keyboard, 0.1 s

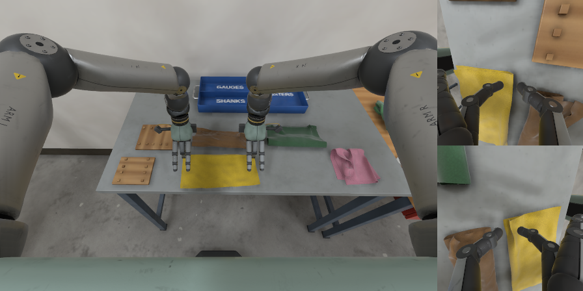R 131 623 415, 1 98 -21, 1 -21 -98, 25, tips 0 -22 145, 23 101 131, 0 20 146, -23 102 129. L -133 625 415, 0 98 -21, 0 21 98, 22, tips 0 21 145, 23 -102 129, 0 -19 147, -23 -103 129. Base. Head 0 54. Camera 664, 0 82 58, 100 0 0

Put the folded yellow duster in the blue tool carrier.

R> r8 s1 i1 z8 thumb 0 -4 0 middle 0 4 0 L> r7 s1 i1 z6 thumb 0 3 0 middle 0 -3 0
